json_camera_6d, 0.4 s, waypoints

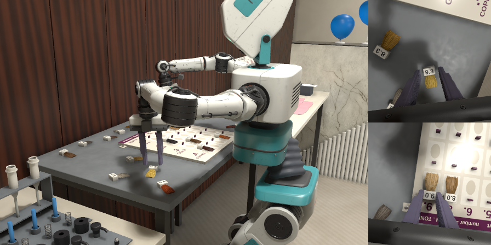R -49 -18 1741, 21 96 15, -49 24 -84, 29. L -109 135 1250, 6 96 28, 99 -2 -16, 43. Base. Camera 524, 1 -96 -29
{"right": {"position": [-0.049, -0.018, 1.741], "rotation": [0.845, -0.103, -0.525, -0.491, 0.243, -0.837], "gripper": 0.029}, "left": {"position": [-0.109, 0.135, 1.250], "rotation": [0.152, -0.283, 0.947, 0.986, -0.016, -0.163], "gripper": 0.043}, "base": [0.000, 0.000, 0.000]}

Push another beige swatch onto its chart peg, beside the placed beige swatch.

{"right": {"position": [-0.049, -0.001, 1.746], "rotation": [0.845, -0.102, -0.525, -0.490, 0.244, -0.837], "gripper": 0.016}, "left": {"position": [-0.109, 0.153, 1.255], "rotation": [0.151, -0.283, 0.947, 0.987, -0.017, -0.163], "gripper": 0.043}, "base": [0.000, 0.000, 0.000]}
